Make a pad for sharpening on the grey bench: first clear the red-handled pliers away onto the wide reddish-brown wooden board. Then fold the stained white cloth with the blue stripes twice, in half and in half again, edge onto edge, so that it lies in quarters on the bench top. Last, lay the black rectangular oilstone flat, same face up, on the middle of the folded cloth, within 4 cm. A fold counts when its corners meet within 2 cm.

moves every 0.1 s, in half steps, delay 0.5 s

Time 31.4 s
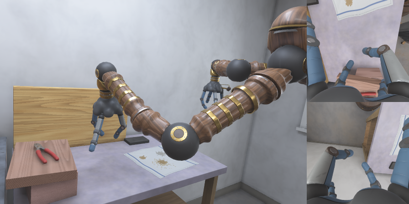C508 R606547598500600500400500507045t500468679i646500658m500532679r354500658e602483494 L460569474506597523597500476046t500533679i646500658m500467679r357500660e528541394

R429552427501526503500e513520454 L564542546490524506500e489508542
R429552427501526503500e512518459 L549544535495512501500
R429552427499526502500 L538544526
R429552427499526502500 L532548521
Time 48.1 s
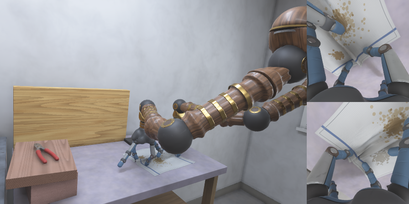C508 R545612544500600500426500567044t500469678i646500658m500532678r358500661e620534471 L499612506500600500574500433052t500534679i645500658m500463678r354500657e525541405

Rt500505500m500496500 Lt500495500m500504500
Rt500505500m500496500 Lt500495500m500504500
Rt500504500m500496500 Lt500496500m500504500
Rt500504500m500496500 Lt500496501m500503501
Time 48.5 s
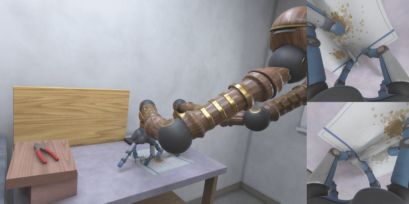C508 R545612544500600500426500567035t500473679i646500658m500528679r358500661e620534471 L499612506500600500574500433044t500530679i645500658m500466678r354500657e525541405

Rt500504501m500496501 Lt500496501m500503501
Rt500504501m500496501 Lt500496501m500503501
Rt500504501m500496501 Lt500495500m500504500
Rt500505500m500495500 Lt500495500m500504500
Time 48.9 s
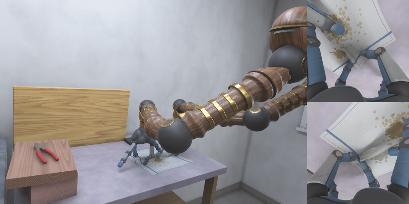C508 R545612544500600500426500567023t500480678i646500658m500523678r358500661e620534471 L499612506500600500574500433033t500523679i645500658m500471678r354500657e525541405

Rt500505500m500495500 Lt500495500m500504500
Rt500505500m500495500 Lt500496501m500504501
Rt500505500m500495500 Lt500496501m500503501
Rt500505501m500499500 Lt500496501m500504501
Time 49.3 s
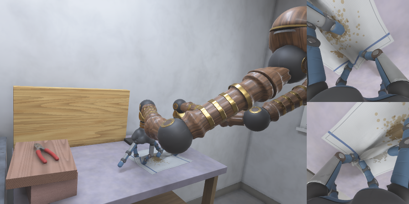C508 R545612544500600500426500567012t500486679i646500658m500518679r358500661e620534471 L499612506500600500574500433023t500517679i645500658m500475679r354500657e525541405

Rt500512493i497500503m500483490r498500498 Lt500495500m500504500
Rt500524483i493500506m500466476r502500501 Lt500495501m500504500
Rt500532474i492500506m500454462r505500504 Lt500496501m500504500
Ri492500506r507500505 Lt500494498m500507497
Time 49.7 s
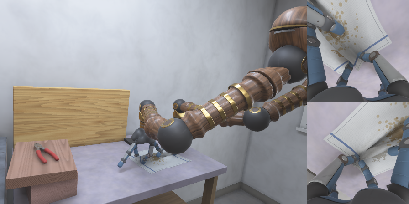C508 R545612544500600500426500567001t500492679i646500658m500512679r358500661e620534471 L499612506500600500574500433009t500510679i645500658m500481678r354500657e525541405

Rt500532476i492500506r505500504 Lt500482489i497500502m500525485r504500503
Ri492500505m500455464r504500502 Lt500470479i494500505m500539470r507500506
Ri492500505r501500501 Lt500467476i491500507m500544465r508500507
Ri492500505 Li493500506r508500506
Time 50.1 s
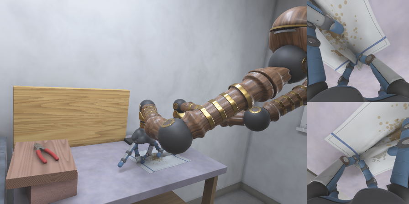C508 R545611544500600500426500567000t500494680i642500661m500513679r361500664e620534471 L499612506500600500574500433000t500504680i645500658m500484679r354500657e525541405

Ri492500505r504500503 Li495500504r508500506
Ri492500505r502500501 Li497500502r508500506
Ri491500504 Lr508500505
Ri492500504 Li498500501r508500505
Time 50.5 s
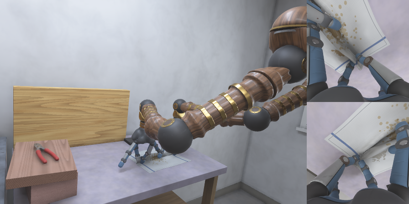C508 R545612544500600500426500567000t500494679i632500668m500512679r370500670e620534471 L499611506500600500574500433000t500502680i638500664m500484679r358500661e525541405

Ri494500503 Li497500502
Li497500502r506500503
Li496500502r506500503
R504502500 L502504501i498500501r506500503
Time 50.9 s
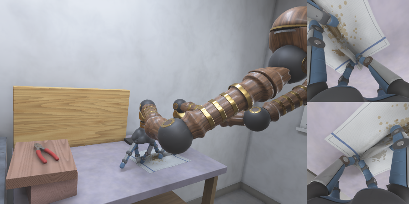C508 R545612544500600500426500567000t500494679i624500673m500512679r373500672e620534471 L499611506500600500574500433000t500502680i632500669m500484679r366500668e525541405

R504490500e493488500 L503492499i499500501r506500503
R504476500 L501476498i497500502r505500502
R504464498 L501464498i497500501
R506462497 L505460499i501500499r503500501
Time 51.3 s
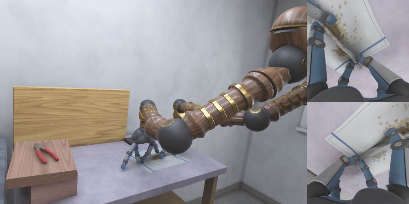C508 R545612544500600500426500567000t500494679i616500677m500512679r376500674e620534471 L499611506500600500574500433000t500502680i628500672m500484679r376500673e525541405

R505464499 L505464499i501500499
R504470500 L504470500i497500501e489484503
R502482501 L502482501i496500502
R502492501 L500492500i496500502
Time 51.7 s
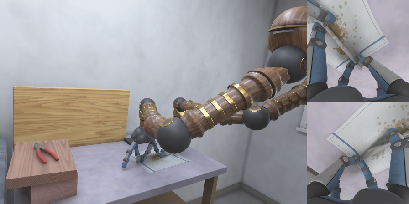C508 R545608544500600500426500567000t500494680i616500677m500512679r376500674e619532470 L499609506500600500574500433000t500502680i625500674m500484679r383500676e524540404

Li496500502
hold
hold
R508472493 L511472493i498500501
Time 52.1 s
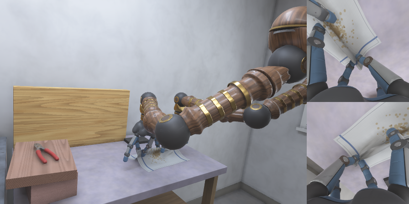C508 R546601544500600500426500567000t500494680i616500677m500512679r376500674e619530468 L499602506500600500574500433000t500502680i623500674m500484679r384500677e523537404

R514446487 L515446486i498500501
R518430480e493474475 L517428482
R521424480 L518422480e476454482
R516422484 L516424484e461420480
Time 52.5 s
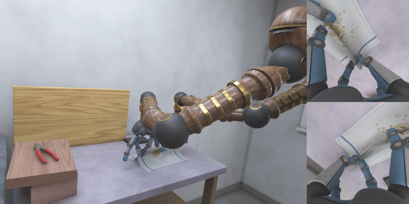C508 R546601544500600500426500567000t500494680i616500677m500512679r376500674e618530468 L499601506500600500574500433000t500502680i619500676m500484679r384500677e522537404

R509434492 L509434492e460410486
R493476512 L493474512e472446509
R478516531 L478516531e485488530
R471536539 L471536539e493508540
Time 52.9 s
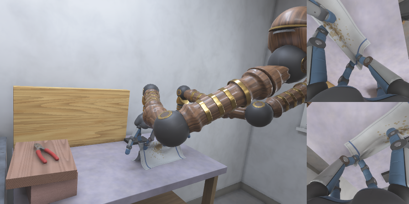C508 R548589541500600500426500567000t500494680i616500677m500512679r376500674e618527463 L502589503500600500574500433000t500502680i617500677m500484679r384500677e521534401

R470538536 L469538538e496508539
R474538533 L474538533
R475538532 L475536532
R475538532 L475536532
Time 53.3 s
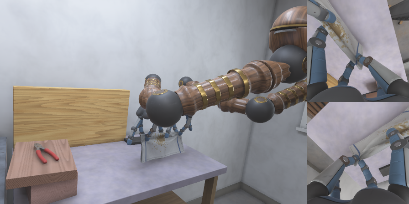C508 R548580541500600500426500567000t500494680i616500677m500512679r376500674e616522461 L502580503500600500574500433000t500502680i617500677m500484679r384500677e514519399

R475540532 L474538533
R474540533 L473540535
R473540535 L471538534
R473538535 L474538533e506520545
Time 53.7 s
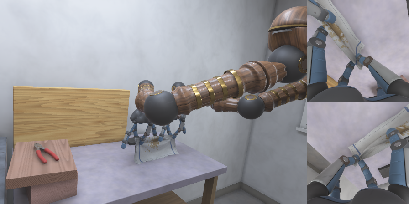C508 R542588549501600500426501567000t500494680i616500677m500512679r376500674e613521473 L495588511501600499574499433000t500502680i617500677m500484679r384500677e513520408

R475538532 L475536532
R478530526 L480530527
R483522522 L483522522
R486516517 L487516518
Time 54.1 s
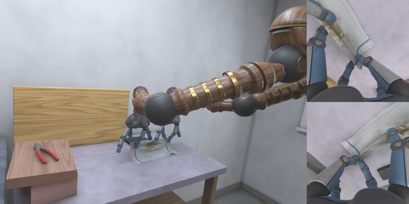C508 R534598557501600500426501567000t500494680i616500677m500512679r376500674e611521485 L488598519501600499574499433000t500502680i617500677m500484679r384500677e513523417

R489512515 L489510515
R495506509 L495506509
R501502503 L500502504
hold
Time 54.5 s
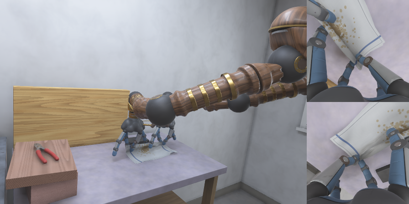C508 R529605564501600500426501567000t500494680i616500677m500512679r376500674e611520500 L483605526501600499574499433000t500502680i617500677m500484679r384500677e514526426

hold
hold
hold
hold
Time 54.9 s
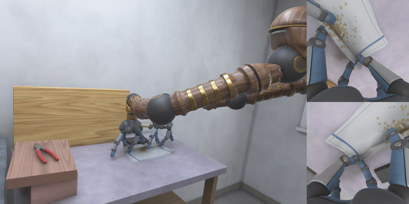C508 R526609568501600500426501567000t500494680i616500677m500512679r376500674e611518509 L480609529501600500574499433000t500502680i617500677m500484679r384500677e514526431

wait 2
R518478485 L512478486
R529458473e495504437 L525458473
R534448462e497500429 L534448462e493488459
R536444458 L537446459e494486458
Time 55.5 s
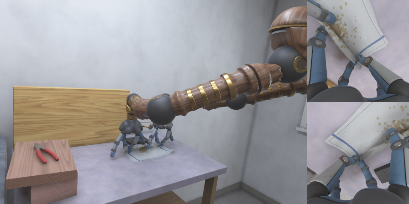C508 R526609568500600500426500567000t500494680i616500677m500512679r376500674e611518509 L480609529500600500574500433000t500502680i617500677m500484679r384500677e514526431

R541444457 L538444457e497488457
R545446454 L542444455e500490452
R547446451 L546444453e503492451
R548444449 L548444449e505492452
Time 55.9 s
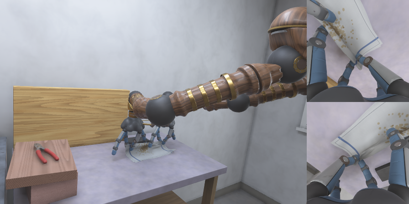C508 R529603564500600500426500567000t500494680i616500677m500512679r376500674e610520499 L483603526500600500574500433000t500502680i617500677m500484679r384500677e514526427

R549444447 L546444448e504490454
R549446447 L546446448e505490455
R549446447 L546446448e503482455
R545446450 L544446452498500499500e492452454
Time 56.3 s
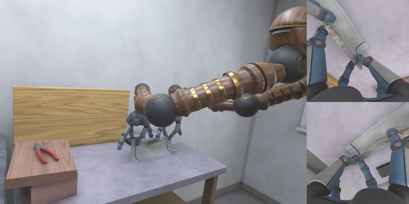C508 R536593555499600500426499567000t500494680i616500677m500512679r376500674e612521481 L490593517500600501574501433000t500502680i617500677m500484679r384500677e513523414

R535456463e505476459 L535456463e490450464
R522470478e495462472 L522470478e497474482
R503498499e489474498 L502496501e497496505
R485522522e485492526 L484520521e494506522
